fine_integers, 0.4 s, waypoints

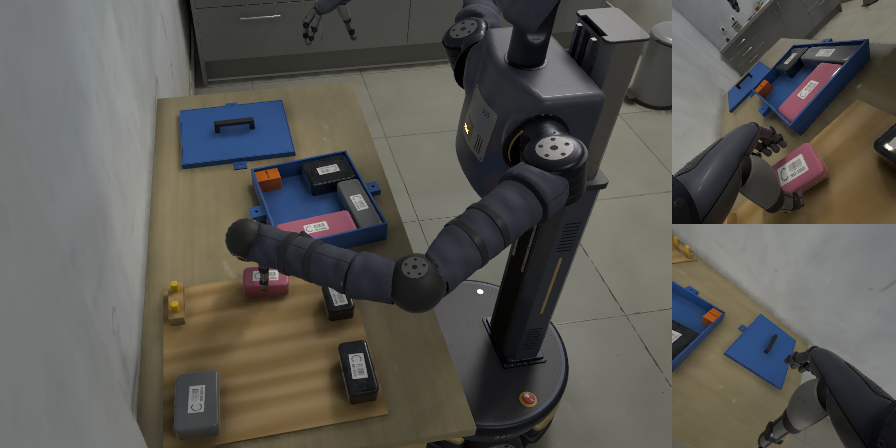R 344 -491 263, 0 0 -100, 100 0 0, 96, tips 15 -12 123, 21 106 124, 4 106 125, -13 107 122, -28 104 102. L 584 107 65, 0 0 -100, 12 99 0, 69, tips 15 -5 125, 21 -89 125, 4 -89 125, -12 -90 122, -27 -87 110. Base. Camera 595 1012 1040, -13 -72 -69, -98 17 0
34389,-49134,26337,-22221,-22196,-2,9600,1497,-1205,12306,2109,10565,12424,398,10633,12532,-1252,10669,12162,-2813,10436,10222,58449,10654,6470,-1912,-31320,69,6902,1497,-479,12480,2115,-8866,12544,388,-8895,12534,-1233,-8951,12174,-2690,-8745,10965,0,0,0

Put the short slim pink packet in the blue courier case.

34401,-49115,26357,-22222,-22198,2,9600,1492,-1200,12307,2112,10562,12425,393,10631,12533,-1256,10666,12164,-2816,10434,10224,58459,10671,4282,-1885,-31303,66,6919,1516,-440,12497,2110,-8846,12571,386,-8934,12531,-1236,-8933,12174,-2780,-9085,10810,4,0,2
